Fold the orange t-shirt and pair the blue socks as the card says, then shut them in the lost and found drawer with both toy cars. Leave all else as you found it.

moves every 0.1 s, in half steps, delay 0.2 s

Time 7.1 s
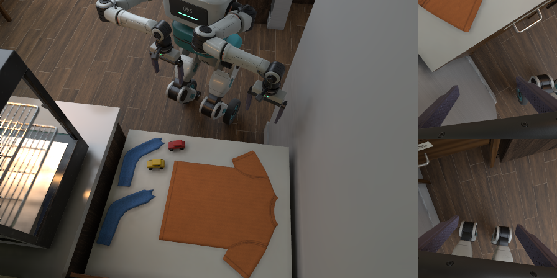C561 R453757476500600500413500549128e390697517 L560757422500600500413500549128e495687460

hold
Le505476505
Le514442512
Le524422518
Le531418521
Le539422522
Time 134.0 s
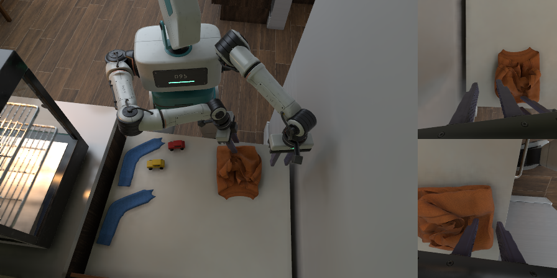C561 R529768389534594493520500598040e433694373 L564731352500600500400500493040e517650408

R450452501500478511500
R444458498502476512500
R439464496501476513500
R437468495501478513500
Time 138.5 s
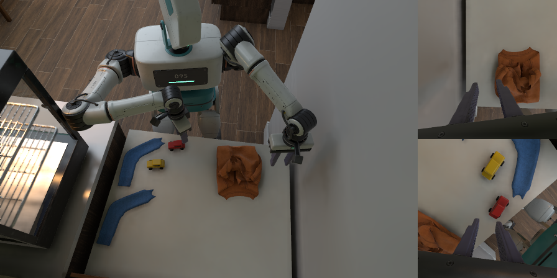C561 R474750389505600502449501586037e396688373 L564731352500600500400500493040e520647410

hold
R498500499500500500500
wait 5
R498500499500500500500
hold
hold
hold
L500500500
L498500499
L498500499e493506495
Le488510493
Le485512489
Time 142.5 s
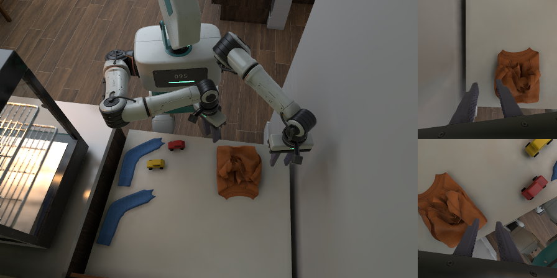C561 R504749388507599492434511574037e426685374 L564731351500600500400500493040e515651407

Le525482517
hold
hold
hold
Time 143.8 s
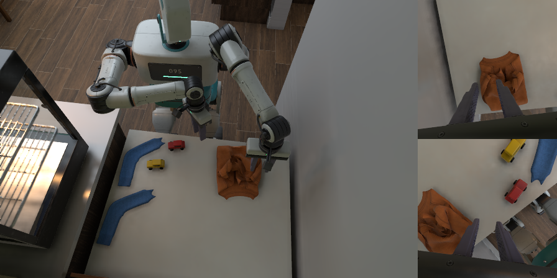C561 R490749391506599491447511584037e411685390 L543731345500600500401500511040e510646411

B491501473
R502500500 L502500500
L504502500
hold
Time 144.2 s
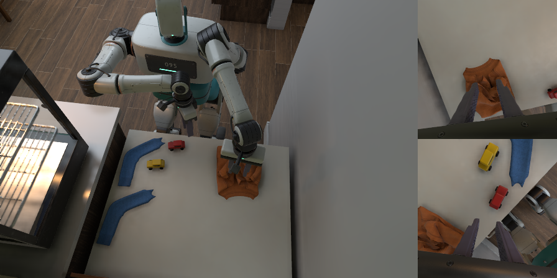C561 R479749395505599490460511591037e401685405 L525731342500600500403500524040e502647412

hold
hold
hold
R482500502502498500500
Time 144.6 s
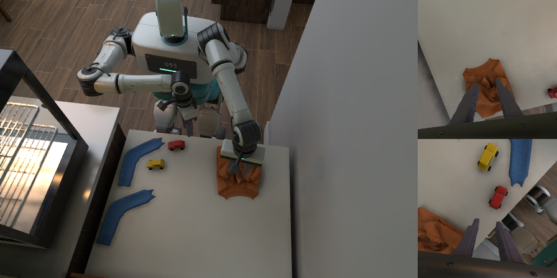C561 R480749395505599490459511591037e401685405 L526731342500600500403500524040e503647411

R462502503502494502500
R443504505504492502500
R433506506506490503497
R431510506506490503500
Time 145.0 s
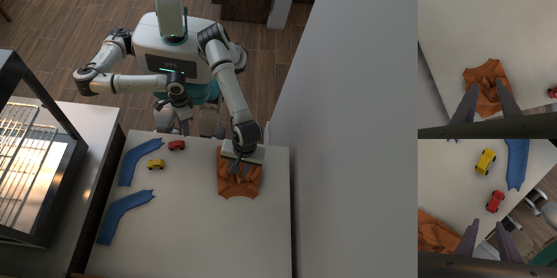C561 R474749395504600491457510590037e398686405 L526731342500600500403500524040e503647412

R433512504506490505500
R440514503506490505500
R444520503506492505500
R443532505506498505500
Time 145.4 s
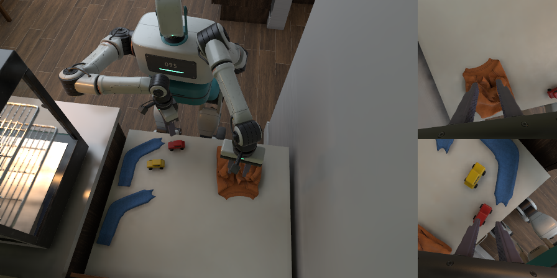C561 R460751397503600496450505586034e384689408 L526731342500600500403500524040e503647412

R447542503504502502500
R460552502504504502500
R472560501504504502500
R484564501
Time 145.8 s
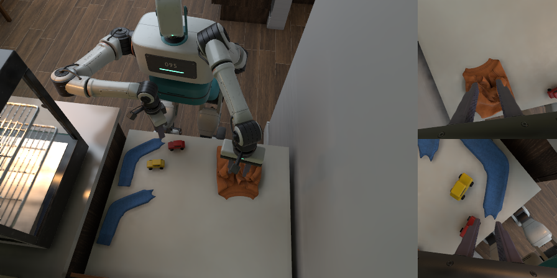C561 R448759397501600499448501586034e374694411 L526731342500600500403500524040e503647411

R492562499
R498550500
R500536500
R500518500
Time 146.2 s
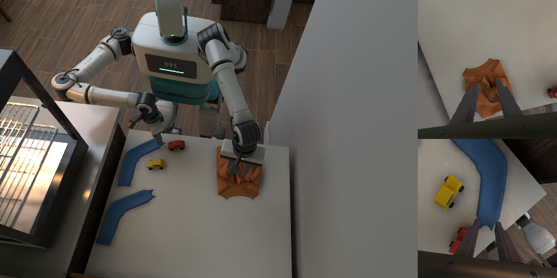C561 R445772397500600501450500586034e371701412 L526731342500600500403500524040e503647412

R500504500
R500500500
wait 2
R500502500
R500504500
R500506500
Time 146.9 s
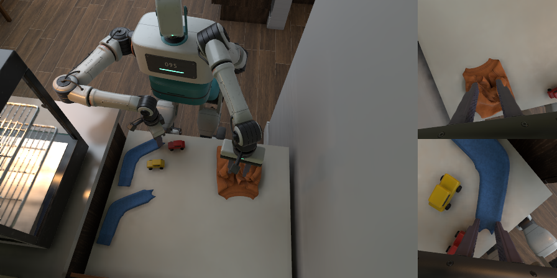C561 R445776397500600500450500586034e371704412 L526731342500600500403500524040e503647412

R500506500
R500504500
R500502500500500500497
R500502500500500500509
